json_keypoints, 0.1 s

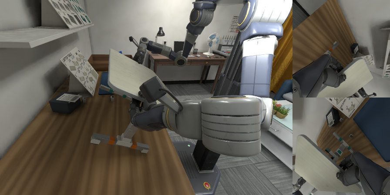R 445 -164 1053, -14 99 -3, 58 6 -81, 10, tips 16 36 123, 20 61 126, 3 59 125, -13 58 121, -28 56 109. L 461 336 1109, 14 -99 4, -58 -5 81, 10, tips 16 -37 124, 19 -62 125, 5 -61 125, -12 -59 121, -28 -58 109. Base. Camera 482 657 1298, -11 -86 -51, -99 9 5
{"right": {"points": [461.5, -283.0, 1056.2, 436.0, -165.1, 1065.2, 453.1, -163.3, 1041.1], "thumb": [16.0, 35.6, 123.5], "index": [20.3, 60.9, 125.7], "middle": [3.0, 59.3, 125.5], "ring": [-13.0, 58.0, 121.5], "little": [-27.9, 55.9, 109.5]}, "left": {"points": [444.3, 454.7, 1104.3, 452.6, 335.2, 1120.8, 469.7, 336.7, 1096.6], "thumb": [16.1, -36.9, 123.9], "index": [19.2, -62.3, 125.3], "middle": [4.6, -60.9, 125.4], "ring": [-12.3, -59.5, 121.4], "little": [-27.7, -57.6, 109.3]}, "base": [0.0, 0.0, 0.000]}

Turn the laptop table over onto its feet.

{"right": {"points": [454.0, -274.9, 1049.4, 429.6, -157.0, 1053.8, 442.9, -155.4, 1039.0], "thumb": [16.0, 61.6, 112.3], "index": [19.9, 40.6, 117.6], "middle": [4.1, 49.3, 121.2], "ring": [-12.4, 53.8, 119.8], "little": [-27.9, 55.8, 109.5]}, "left": {"points": [427.1, 461.2, 1104.3, 436.6, 341.9, 1117.8, 449.9, 343.0, 1102.9], "thumb": [17.1, -64.0, 111.8], "index": [19.6, -42.7, 117.7], "middle": [5.0, -48.5, 119.8], "ring": [-12.1, -56.5, 120.0], "little": [-27.7, -57.5, 109.2]}, "base": [0.0, 0.1, 0.000]}
